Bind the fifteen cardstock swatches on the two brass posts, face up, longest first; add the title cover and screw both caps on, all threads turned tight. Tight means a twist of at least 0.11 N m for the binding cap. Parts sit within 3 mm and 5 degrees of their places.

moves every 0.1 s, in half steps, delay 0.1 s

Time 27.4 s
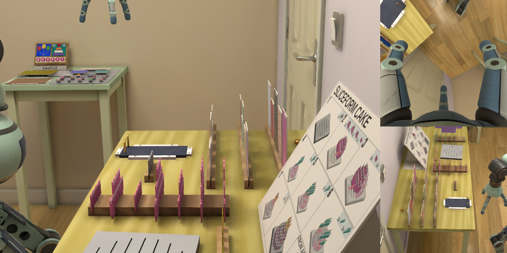C516 R435530666499600500466500594142t500418647i571541647m429541647e357451629

hold
B501502495
B504507483
B509513467
B513518452
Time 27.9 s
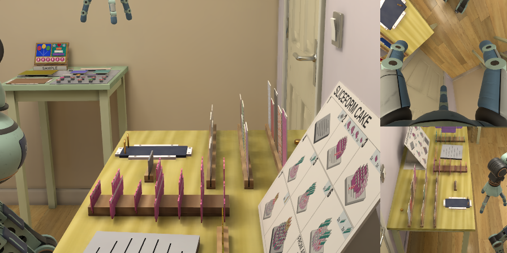C516 R436529665500600500469500595142t500418647i571541647m429541647e358451630

B516522441
B517524435
B518525433
B518524434
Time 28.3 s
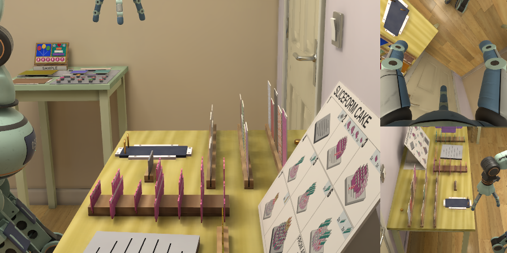C516 R445530662499600500486500599142t500418647i571541647m429541647e361451641

B515522442
B512518453
B508512468
B504505485
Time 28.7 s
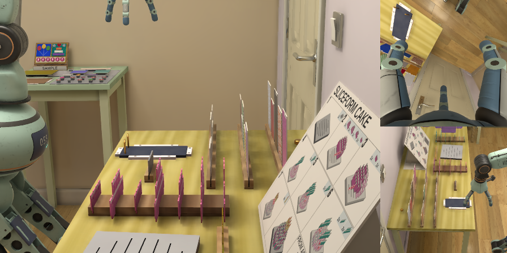C516 R453530658499600500503500600142t500418647i571541647m429541647e367451651

hold
hold
hold
hold
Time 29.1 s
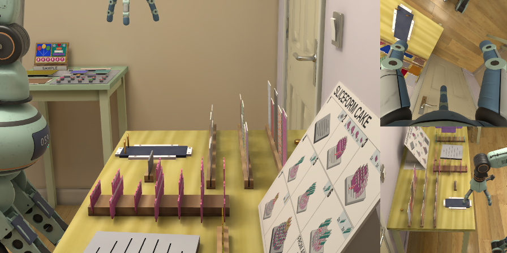C516 R453530657499600500504500600142t500418647i571541647m429541647e368451652

hold
hold
hold
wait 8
R518506487494502496500t500502500i498499500m502499500
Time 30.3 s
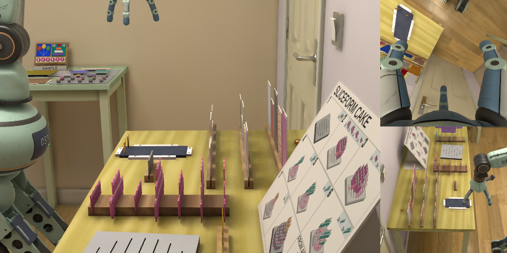C516 R454530657499600500504500600142t500418647i571541647m429541647e368451652

R535514473488504492500t500512500i490494500m510494500
R549522462484504489500i490494500m510494500
R557528456482504485500t500510499i491495499m509495499
R561528452480506485500t500507499i491495499m509495499
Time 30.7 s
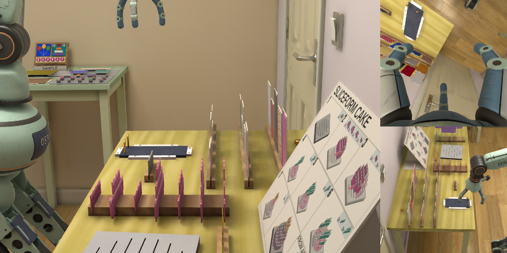C516 R462533650506599491507509599125t500429647i561535647m439535647e372452652

R563528452478506485500t500506500i490495500m510495500
R564528450477506483500t500505500i489494500m511494500
R564528450477504483500t500506500i489494500m511494500
R564526450478504485500t500507500i490494500m510494500
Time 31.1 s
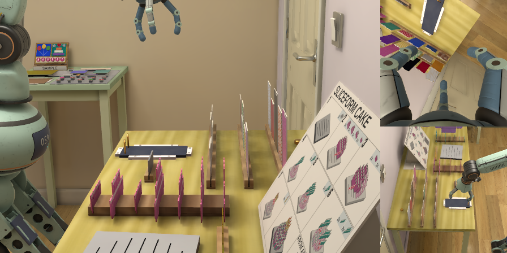C516 R476539639516595475513523596102t500437646i549529647m451529647e381454653

R566526450478504485500t500508500i490494499m510494499
R568524450478504485500t500509500i490494495m510494495
R568524450478504485500t500509500i490494491m510494491
R567522452478504485500t500509500i488493488m512493488
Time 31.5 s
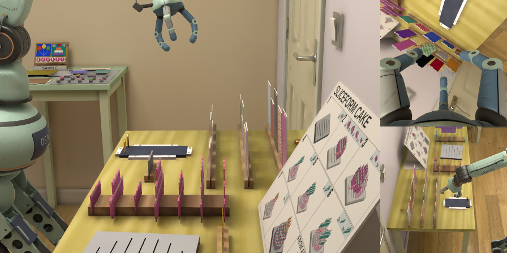C516 R491545628525588459519537591075t500447646i536521644m464521644e392457653

R567520452478504485500t500512495i490494491m510494491
R568520450478504487500t500512492i491494495m509494495
R568522450478504487500t500512489i492495498m508495498
R568522450480504487500t500512490i489494499m511494499
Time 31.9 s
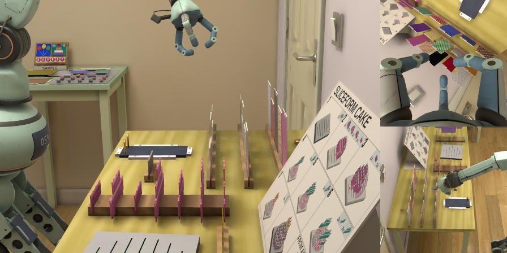C516 R505549617531578445525549584046t500462640i524513633m476513633e405463652

R568520450480504487500t500509494i493496500m507496500
R570518450478502487500t500507498m505498500
R570520450478502487500t500505500i497498500m503498500
R570520450478504487500t500505500
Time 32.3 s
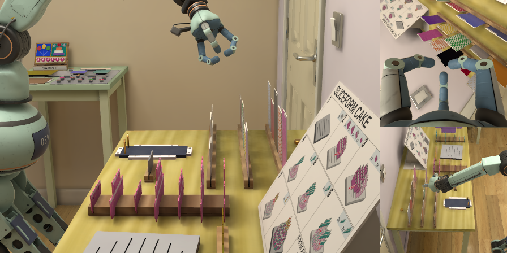C516 R521553606536566434532558575026t500474633i516509633m485509633e418472651

R570520450478502487500t500506500
R569522452480502487500t500507500
R569524452478502487500t500506500
R569526452476502487500t500501499i499499499m501500499
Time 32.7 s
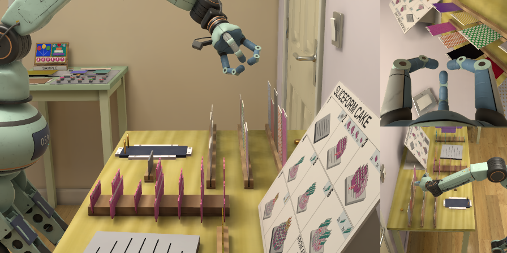C516 R536558595539551424539565565018t500481633i514508633m486508633e431485648

R567530454476502487500t500502498i496498497m504498497
R555542462476504487500t500500499i499500500m501500500
R541546473478502487500t500503499i498499499m502499499
R524530485486500490500t500504498i496498497m504497497
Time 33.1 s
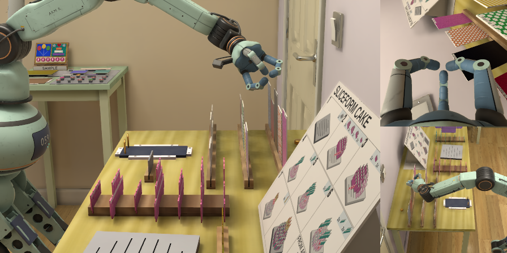C516 R549565586541534416547572552014t500483632i512507632m488507632e443503646

Rt500505498i494496496m506496496
Rt500500502i503502502m497502502
hold
Rt500503502i500500503m500500503
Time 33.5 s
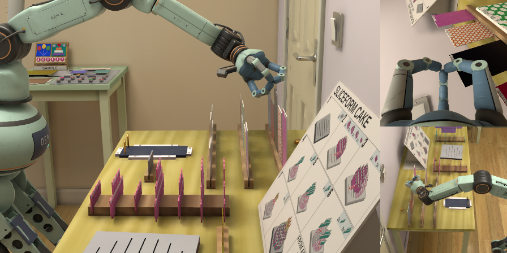C516 R550568585542529414549572549008t500486631i510506630m490506630e446510645

hold
Rt500502500i498499500m502499500
Rt500503499i497498498m503498498
Rt500501500i500499500m501500500
Rt500503498i496498498m504498498
Rt500505497i493496496m507496496
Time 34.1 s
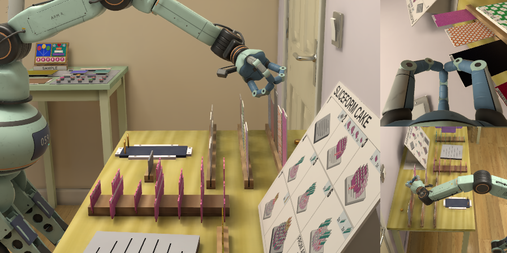C516 R551568585542529414549572549003t500491632i509504632m492505632e446510645

Rt500500501i500500501m500500501
hold
Rm504498500
Rm503498501
hold
Rm501499502
Rm500500502
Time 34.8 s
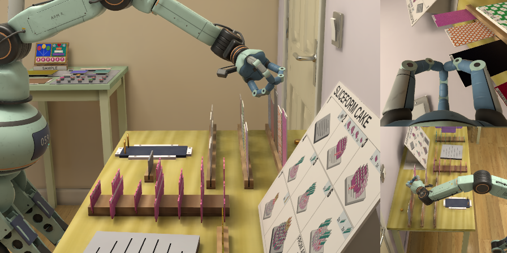C516 R551568585542529414549572549001t500490633i509504633m494503635e446510645

Rm500500502
Rm499501503
hold
Rm499501503
Rm498501503
hold
Rm498501503
Rm498501503
Rm497501503
Rm497502503
Rm497502503
Rm497502503
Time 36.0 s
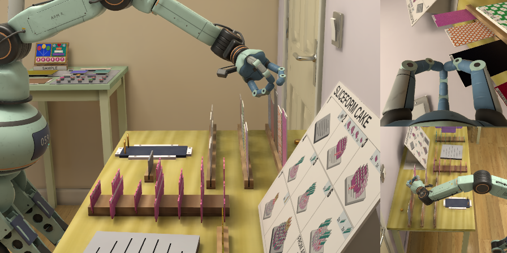C516 R551568585542529414549572549006t500491633i508504633m488507644e446510645

hold
R500502500
R502514500
R504528498
R504534498
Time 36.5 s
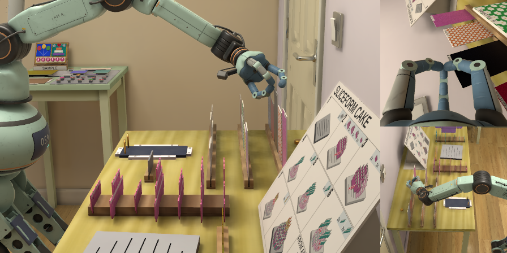C516 R551570585542529414549572549008t500491633i508504633m485509647e446511645

R502534498
R502530500
R504526500
R504516500
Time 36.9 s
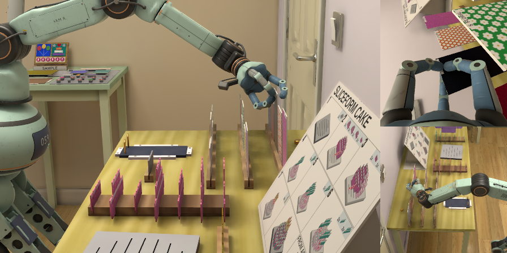C516 R551577585542529414549572549008t500491633i508504633m485509647e448515645

R502506500
hold
hold
hold
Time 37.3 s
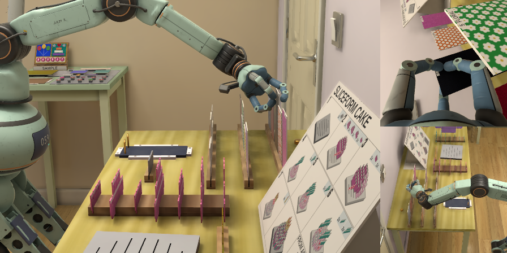C516 R552578585542529414549572549008t500491633i508504633m485509647e449517645

Rm504498500
Rm509495496
hold
Rm509495495
Rm508495495
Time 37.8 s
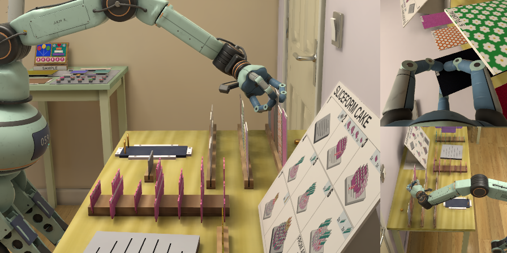C516 R552578585542529414549572549003t500491633i508504633m491505644e449517645

Rm508495495
hold
hold
hold
R500480500
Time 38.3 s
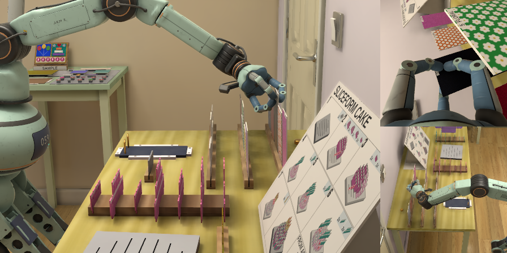C516 R552578585542529414549572549002t500491633i508504633m492504644e449517645

R500458500
R502442500500502504500
R506434500500502510500
R506418504501500516500
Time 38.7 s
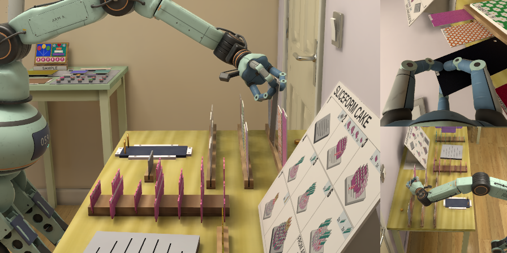C516 R552569585541530414547574548002t500490633i509504633m493504644e448513645

R500406506501500520500
R486402508503502524500
R474406513503502530500
R461426517501502532500
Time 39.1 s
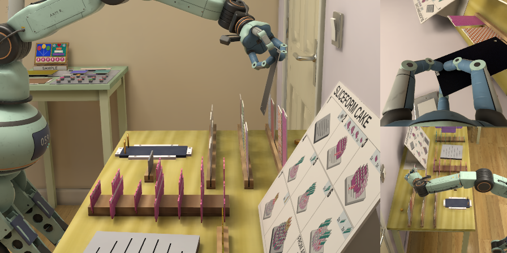C516 R551549586535538414535580549002t500490633i509504633m493504644e444506646

R447446520501502534500
R435472520503502536500
R429494518503502536500
R423516518501502536500
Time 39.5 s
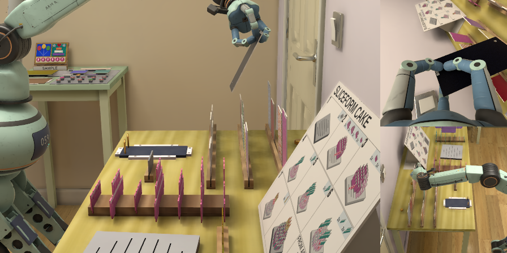C516 R538539590523546415514585550002t500490633i509504633m493504644e439495648

R421534518501502536500
R420550516503502536500
R422564512503504534500
R426574508501504532500
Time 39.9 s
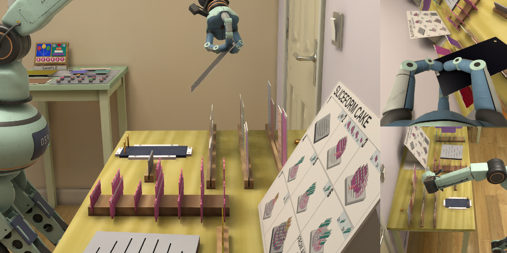C516 R520547594510552415491586551002t500490633i509504633m493504644e432486650

R434578506501502532500
R440584504501502532500
R448586502501502530500
R454590497501502530500
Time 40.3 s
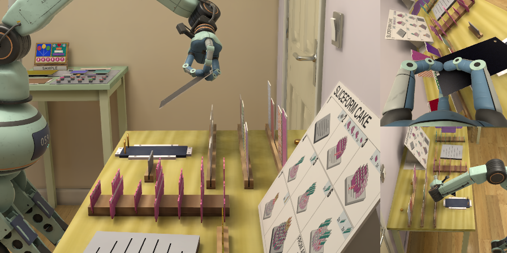C516 R506565595497552415472581551002t500490633i509504633m493504644e432486650

R458594493499504532500
R466594493499504534500
R474594493501502534500
R482584493501502534500
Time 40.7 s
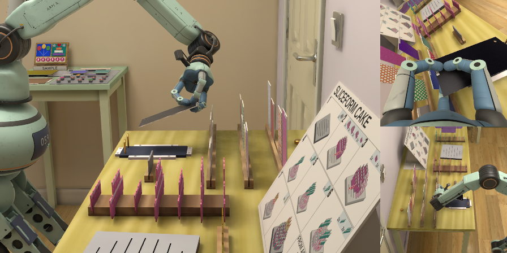C516 R497585594482549415454572551002t500490633i509504633m493504644e440496650

R486570492501502532500
R494540496501500518500
R498514500500500506500
hold
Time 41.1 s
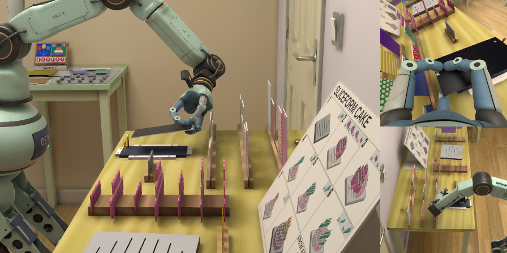C516 R494597593473545415442563552002t500490633i509504633m493504644e446509648

hold
R482496501500500496500
R466494501500500494500
R462492501500500494500
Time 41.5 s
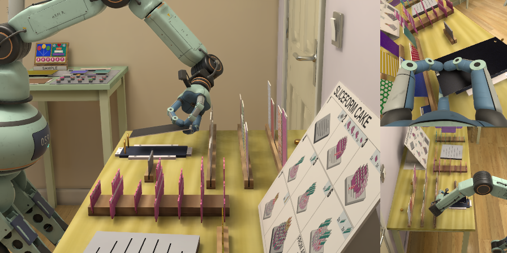C516 R491597593474546415443564552002t500490633i509504633m493504644e446508649

R466496501500500494500
R480498501
hold
hold
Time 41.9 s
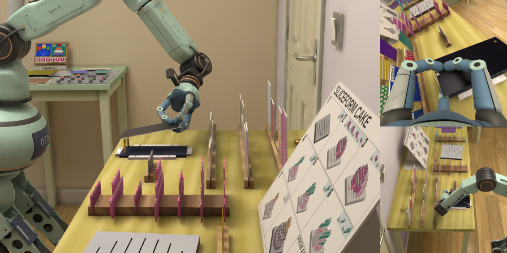C516 R486596593476546415445566552002t500490633i509504633m493504644e443502649

hold
R500504500
R500508500
R500512500
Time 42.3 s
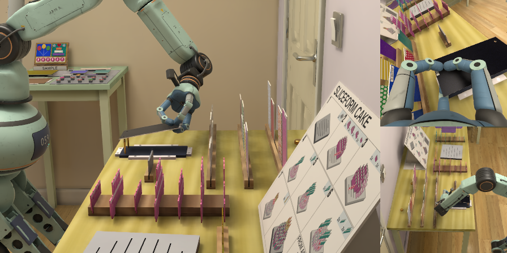C516 R486596593475546415445566552002t500490633i509504633m493504644e443502649

R500514500
R500522500
R502530500
R502532500
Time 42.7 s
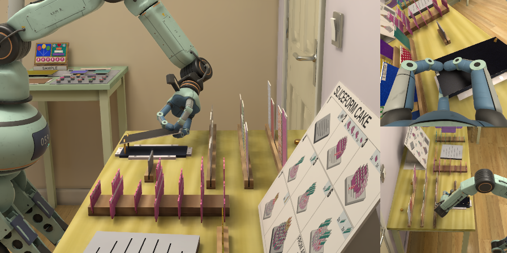C516 R486600593475546415445566552002t500490633i509504633m493504644e444504648

R500530500
R500520500
hold
hold
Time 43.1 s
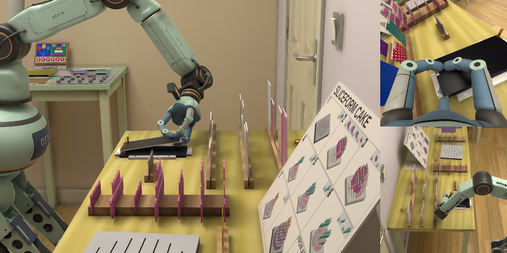C516 R486606593475546415445566552002t500490633i509503633m493504644e446509648

hold
Rm496502500
hold
Rm496502500
Rm496502500
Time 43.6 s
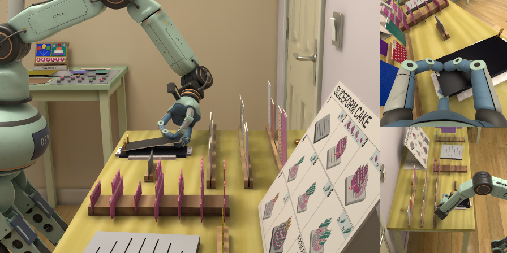C516 R486606593475546415445566552004t500491633i509504633m490506644e446509648

Rm495503500
Rm496502502
hold
Rm500500502
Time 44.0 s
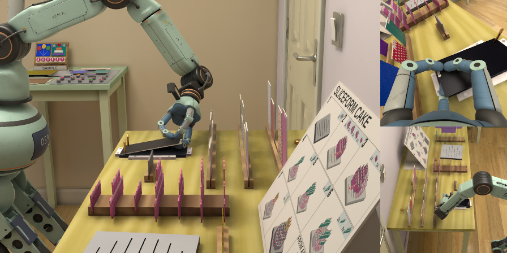C516 R486606593475546415445566552008t500491633i508504633m485508645e446509648

Rm500500501
hold
hold
R510500500
R520500499
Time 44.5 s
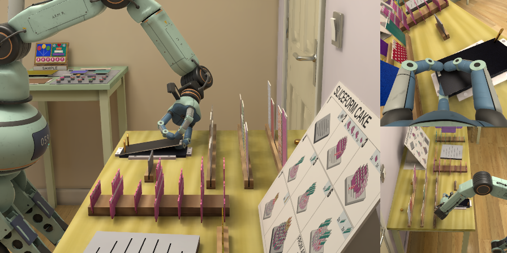C516 R486606593475546415445566552008t500491633i508504633m485509646e446509648

R526500499
R528498497
R524490497500500496500
R518480497500500492500
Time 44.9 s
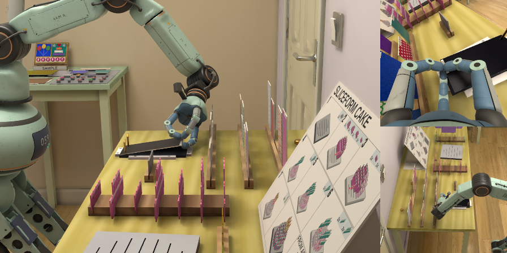C516 R491605593475546415445566552008t500491633i508504633m485509646e447512648

R508462496500498486500
R500444492499498480500
R497428480497498472500
R499422466497500468500
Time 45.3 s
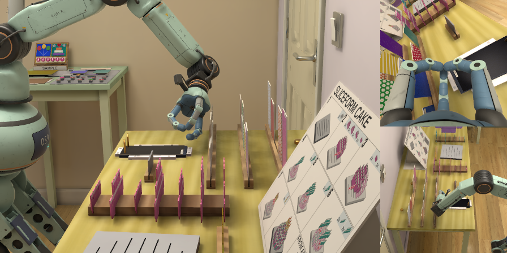C516 R494597592481549415452571551008t500491633i508504633m485509646e444505648

R504424448497500466500
R512432436495498464500
R526442423495498464500
R539454419495498466500
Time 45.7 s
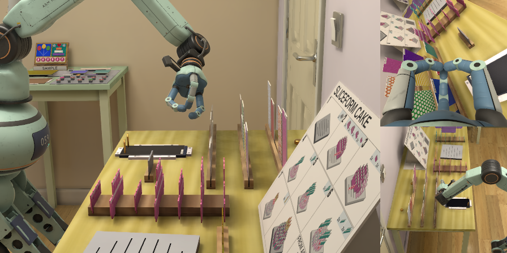C516 R495581581494550413472582549008t500491633i508504632m485509646e435490644

R551464418497498464500
R562472420497498464500
R566476426497496464500
R572480430497496464500
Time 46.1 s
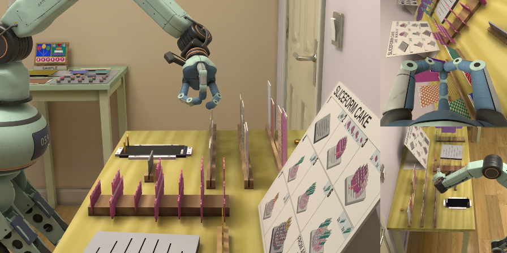C516 R506573563508548412494588547008t500491633i508504632m485509646e434490636

R576484436499496464500
R580486441499496464500
R582488445499494462500
R580492449499494462500
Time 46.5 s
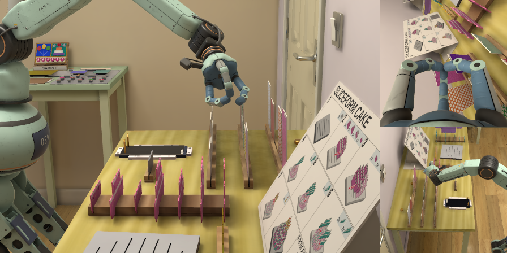C516 R523569549522543412517587547008t500491633i508504632m485509646e438499629

R579496456499494464500
R577500462499494464500
R569512470499494464500
R557522476499496468500
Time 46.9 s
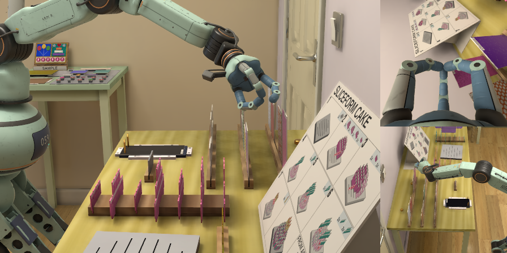C516 R540567539535535413538579548008t500491633i508504632m485509646e442513623

R532518487499496480500
hold
hold
R500502502500500500500
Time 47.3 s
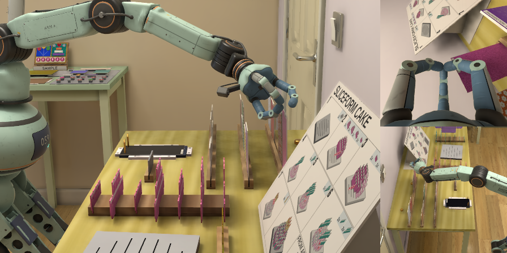C516 R548570536542529414549572549008t500491633i508504632m485509646e445523620

hold
hold
R502514498
R504530498
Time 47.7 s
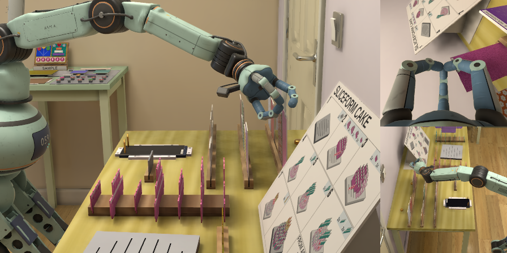C516 R548570536542529414549572549008t500491633i508504632m485509646e445524620

R504536498
R502534500
R504530500
R506526500
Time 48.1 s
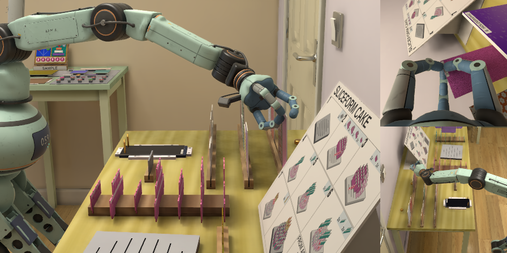C516 R549577536542529414549572549008t500491633i508504632m485509646e446529620

R504516500
hold
hold
hold
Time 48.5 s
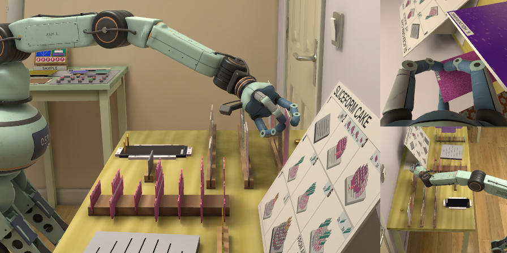C516 R550580536542529414549573549008t500491633i508504632m485509646e447533620

hold
hold
hold
Rm505497500
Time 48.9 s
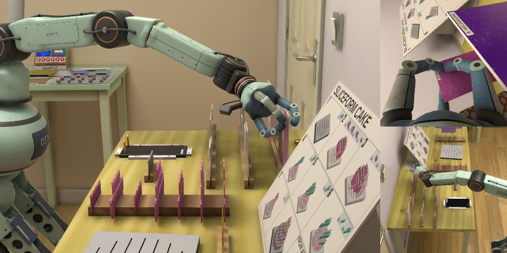C516 R550580536542529414549572549008t500491633i508504632m485509646e446533620

Rm508495496
Rm509495496
Rm509495495
Rm508496496
